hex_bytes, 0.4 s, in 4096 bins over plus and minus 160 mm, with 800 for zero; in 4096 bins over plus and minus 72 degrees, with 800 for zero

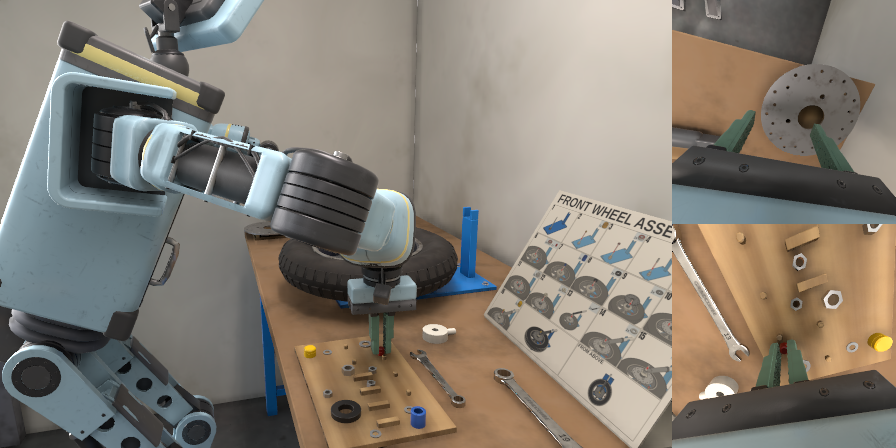R 73 421 782, 0 100 0, -99 0 -15, 11. L -227 363 1585, -3 100 5, -25 -6 97, 78. Base. Camera 449, 0 25 97, 100 2 0

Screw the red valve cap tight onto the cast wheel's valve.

72A7C865F801800823FFF8008008008008008004B7800800800
